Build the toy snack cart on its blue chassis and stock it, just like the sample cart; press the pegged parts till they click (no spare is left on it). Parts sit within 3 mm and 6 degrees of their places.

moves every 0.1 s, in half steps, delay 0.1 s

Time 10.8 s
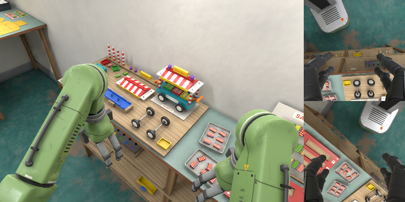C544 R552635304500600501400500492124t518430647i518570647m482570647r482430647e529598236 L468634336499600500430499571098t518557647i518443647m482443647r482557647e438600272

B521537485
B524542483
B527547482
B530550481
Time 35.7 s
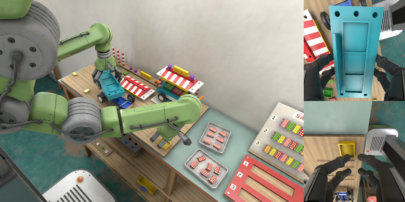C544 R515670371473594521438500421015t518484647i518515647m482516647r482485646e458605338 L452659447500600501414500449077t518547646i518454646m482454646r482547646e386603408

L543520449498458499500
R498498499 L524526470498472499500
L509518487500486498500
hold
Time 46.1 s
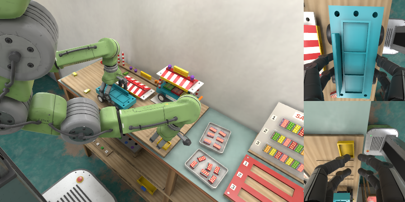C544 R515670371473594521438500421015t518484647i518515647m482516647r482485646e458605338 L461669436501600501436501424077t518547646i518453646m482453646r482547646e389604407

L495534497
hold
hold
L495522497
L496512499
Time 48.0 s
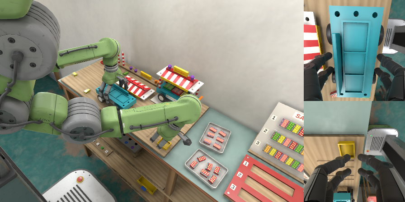C544 R515670371473594521438500421015t518484647i518515647m482516647r482485646e458605338 L461669436500600500436500423098t518557646i518443647m482443647r482557647e389603407

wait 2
R498512499 L498490499
R496526501 L498480499
R496530501 L498474499
R496524501t500503500i500497500m500497500r500502500 L496472501t500497500i500502500m500502500r500498500
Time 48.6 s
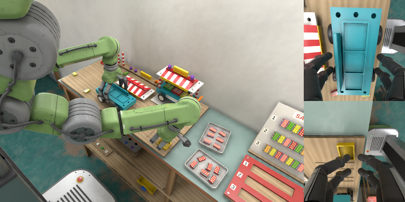C544 R515672371473594521438500421015t518484647i518515647m482516647r482485646e458606338 L461668436500600500436500423098t518557646i518443647m482443647r482557647e389603407

R498512499t500505500i500495500m500495500r500504500 L492470510500504500500t500492500i500507500m500508500r500492500
Rm500495500 L487472522500508500500t500488500i500511500m500511500r500488500
R496504499t500504500i500495500m500495500r500504500 L481476533498510500500i500511500m500511500r500488500
Rt500504500i500500499m500495500r500504500 L476480539498510500500t500494500i500511500m500511500r500488500
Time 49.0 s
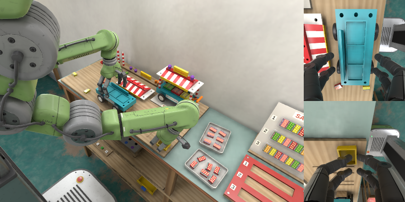C544 R515676371473594521439500421008t518489646i518513647m482513647r482487646e458608338 L460661438500600501434501425089t518552646i518447647m482447647r482553647e389600407

Rm500495500r500504500 L475484543500510500500t500496500i500511500m500512500r500488500
Rt500503501m500495500r500505500 L475488543500512500500t500496500i500512500m500512500r500488500
Rt500503501r500505500 L475488543502512500500t500494500i500512500m500512500r500488500
Rt500499501m500498499r500501500 L473490543502512500500t500491500i500512500m500512500r500488500
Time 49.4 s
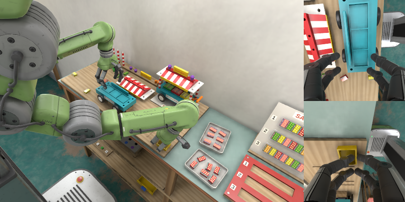C544 R515676372473594521438500421003t518494646i518513646m482507647r482492647e458608338 L455657448501600499427500431065t518543646i518462647m482462647r482536647e388600409

Rt501502499i500492498m500492496r500507497 L473492543500510500500t500488500i500512500m500512500r500488500e501506514
Rt501505496i500486494m500486492r500512493e500496500 L476492545500510502500t500488501i500513500m500513500r500488500e504510516
Rt501508495i500484493m500484491r500516491 L476492545502512501500t500488500i500512500m500512500r500490500e504506516
Rr500515492 L476492545500512500500t500488500i500506500m500506500r500494500
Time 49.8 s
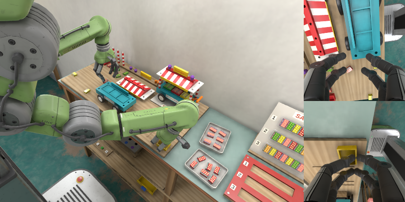C544 R515676371473594521439500421000t518496645i518511646m482505646r482493646e458608338 L450655458501600500422500438039t518530647i518476647m482476647r482523647e388601412

R498500499t500508497m500484492r500515493 L476494545500510500500t500493499i500502499m500502499r500498499
Ri500485494 L473494543502510500500t500496499i500508498m500508498r500492498
L473496543502510500500t500498500i500503500m500502500r500498500
L473496543500512500500t500496500
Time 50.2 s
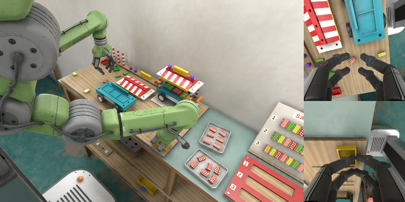C544 R515677371473594521439500421000t518497645i518511645m482504646r482494646e458607338 L445654468501600500417500444021t518520646i518483646m482483646r482516646e388601416

L474496545500512502500r500502501
L474496545500510502500i500504499m500504499r500497499
L475498543502510500500i500499500m500499500r500501500
L475498543502510500500i500499500m500499500
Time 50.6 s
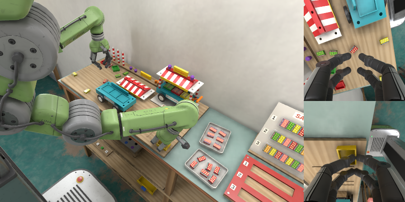C544 R515676371473594521438500421000t518496645i518510646m482504646r482494646e458607338 L440654478500600499412500452014t518516646i518486647m482485647r482514646e389600421

L477498540502510500500
L478500538500510500500
L481502533500508500500
L482502529502508500500
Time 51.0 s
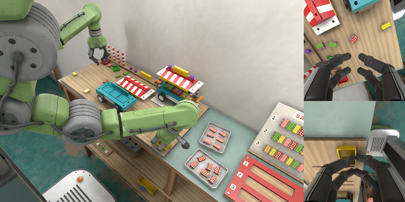C544 R515676371473594521438500421000t518496645i518510646m482504646r482494646e458607338 L435654486501600500409500458015t518516646i518485647m482485646r482515646e390600426

L487504522502506500500
L489506515500504502500
L494504508
hold
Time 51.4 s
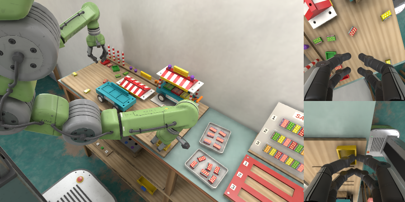C544 R515676371473594521438500421000t518496645i518510646m482504646r482494646e458607338 L432655493500600500407500463015t518516646i518485647m482485647r482515646e390600429

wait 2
L500498498
hold
L501498498
hold
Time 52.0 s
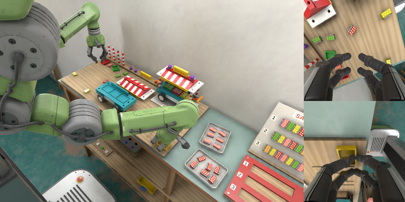C544 R515676371473594521439500421000t518496645i518510646m482504646r482494646e458607338 L432655493500600500407500463015t518516646i518485647m482485647r482515646e390601429

L500498498
hold
hold
R504472507
R508440517502500500500
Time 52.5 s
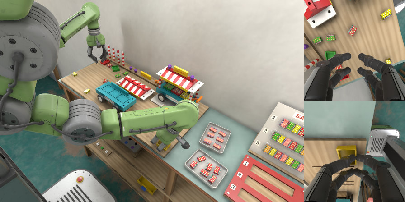C544 R515676372473594521438500421000t518496645i518510646m482504646r482494646e458607338 L432655493500600500407500463015t518516646i518485647m482485647r482515646e390600429

R509416529504500499500t500507496i501487494m500486493r500514493
R503406538504500501500t500506497i501489495m500487494r500512494
R493404549505500503500t500507496i501487494m500486493r500514493e513476511
R483408558505500503500t500508496i501486494m500484493r500515493e509488512
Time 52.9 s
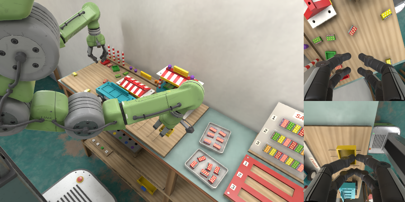C544 R517658379473593524438502421000t518496645i518510646m482505646r482494646e460602339 L432655493500600500407500463015t518516646i518485647m482485647r482515646e390600429

R474414564506502501500i501486494e505488513
R465422568506502501500i502486494m500484492e501490514
R455432570506500501500i502486494e499498515 Le500498502
R445440573507500502500i502486494e498502517 Le500496502
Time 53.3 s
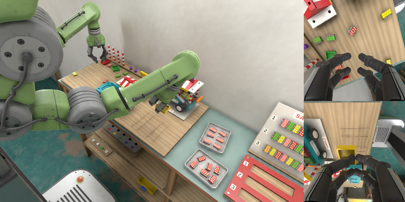C544 R511640394474593527438505422000t518496645i518510646m482504646r482493646e460599342 L432655493500600500407500463015t518516646i518485647m482485647r482515646e390601429

R439448572i502486494
R431460574504500501500i502486493r500516492
R425476573506502501500i502486493
R420490570507502502500i502486494
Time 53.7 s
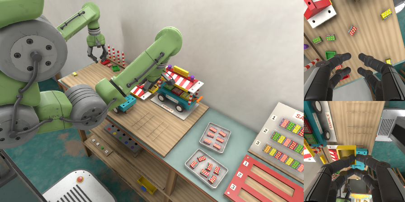C544 R497630411474592530437508422000t518496645i518510646m482504646r482493646e459600345 L432655493500600500407500463015t518516646i518485647m482485647r482515646e390600429

R416510563507500502500i502486494
R416532555506500501500i502486494
R421554539506502501500i502486494
R428572525507502502500i502486494
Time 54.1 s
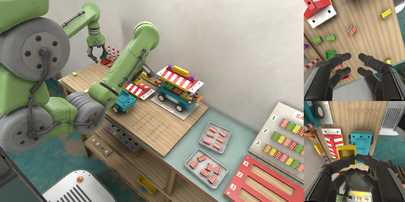C544 R480634425474590534437510423000t518496645i518510646m482504646r482493646e456609347 L432655493500600500407500463015t518516646i518485647m482485647r482515646e390600429

R440584508507502502500i502486494e467538458
R454588497506502501500i502486494
R469578489506500501500i502486494
R483562488i502486493
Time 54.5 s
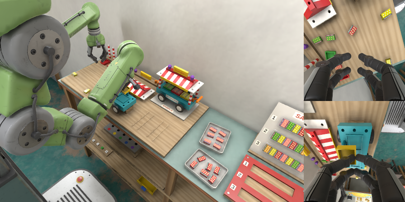C544 R468651427473589537436513424000t518496645i518510646m482504646r482493646e449618340 L432655493500600500407500463015t518516646i518485647m482485647r482515646e390600429

R492534492t500507497i502488495m500487494r500513494
R497512497t500503498i502493497m500492496r500508496
Rt500502499i502495498m500493497r500507497
Ri502495498
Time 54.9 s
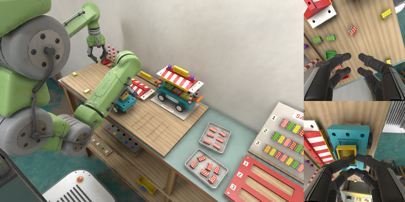C544 R466658426473588539436514424000t518495645i518510646m482504646r482493646e446620336 L432655493500600500407500463015t518516646i518485647m482485647r482515646e390600429

Rt500504499i502496498e500518502
R501502496501502498500i502495498
R503506495503504495500i503495498
R501510496503502495500i503494498
